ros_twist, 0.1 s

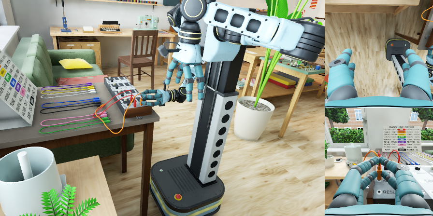R 343 -9 86, 100 1 4, 1 -100 1, 0, tips 19 -6 132, 19 7 132, -19 12 131, -19 -10 131. L 366 363 291, 0 0 -100, 0 -100 0, 112, tips 19 66 131, 19 -66 131, -19 -66 131, -19 66 131. Base. Camera 699 867 525, -42 -79 -46, -90 43 8

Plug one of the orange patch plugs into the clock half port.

right_twist: {linear: {x: 0.010, y: -0.007, z: -0.008}, angular: {x: 0.00, y: 0.00, z: 0.00}}
right_gripper: {position: 0.000}
right_thumb: {thumb_x: -0.008, thumb_y: 0.003, thumb_z: -0.012}
right_index: {index_x: 0.000, index_y: -0.003, index_z: -0.011}
right_middle: {middle_x: 0.000, middle_y: 0.004, middle_z: -0.014}
right_ring: {ring_x: 0.000, ring_y: 0.006, ring_z: -0.014}
left_twist: {linear: {x: 0.000, y: 0.000, z: 0.000}, angular: {x: 0.00, y: 0.00, z: 0.00}}
left_gripper: {position: 0.112}
left_thumb: {thumb_x: 0.000, thumb_y: 0.000, thumb_z: 0.000}
left_index: {index_x: 0.000, index_y: 0.000, index_z: 0.000}
left_middle: {middle_x: 0.000, middle_y: 0.000, middle_z: 0.000}
left_ring: {ring_x: 0.000, ring_y: 0.000, ring_z: 0.000}
cmd_vel: {linear: {x: 0.000, y: 0.000}, angular: {z: 0.00}}
